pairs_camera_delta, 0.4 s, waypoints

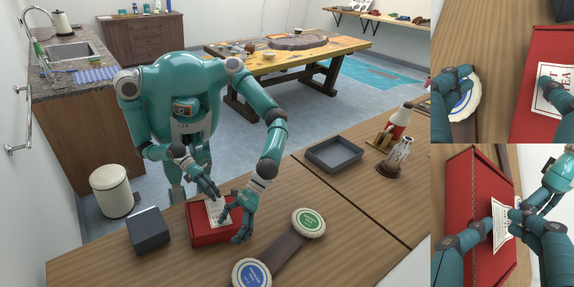R -3 199 883, 64 73 -25, 14 -43 -89, 17, tips 0 -19 146, 12 15 146, -12 15 146. L 47 283 772, -53 85 -2, -45 -26 85, 89, tips 0 58 144, 12 -47 146, -12 -48 147. Base. Camera 797, 2 -79 -62

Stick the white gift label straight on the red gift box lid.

R: position x=-10 y=-21 z=+41 rotation rx=+0.3 ry=-0.2 rz=-0.4 grip=+1 thumb thumb_x=+0 thumb_y=+1 thumb_z=-2 index index_x=+0 index_y=+1 index_z=+0 middle middle_x=+0 middle_y=+1 middle_z=+0 | L: position x=+3 y=+10 z=+5 rotation rx=-1.1 ry=+0.6 rz=-1.4 grip=-7 thumb thumb_x=+0 thumb_y=-8 thumb_z=+2 index index_x=+0 index_y=+0 index_z=+0 middle middle_x=+0 middle_y=+0 middle_z=+0 | base forward=+0 left=+0 turn_left=+0.0
